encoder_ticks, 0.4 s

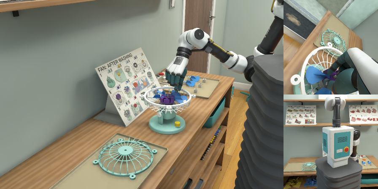R joints 8 13 117 46 -98 -44, 417 -182 180, 3 1 -100, 47 88 2, 2, tips 15 35 124, 16 60 126, 7 43 74, -10 40 66, -22 39 60. Torso joints 455. Base. Camera 451 877 627, 11 -91 -41, -99 -11 -2
2142,2195,3379,2569,933,1546,2,15,35,124,16,60,126,7,43,74,-10,40,66,-22,39,60,455,0,0,2048

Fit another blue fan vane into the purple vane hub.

2000,2285,3504,2431,1103,1840,2,15,35,124,16,60,125,7,43,74,-10,40,66,-21,39,60,455,0,0,2048
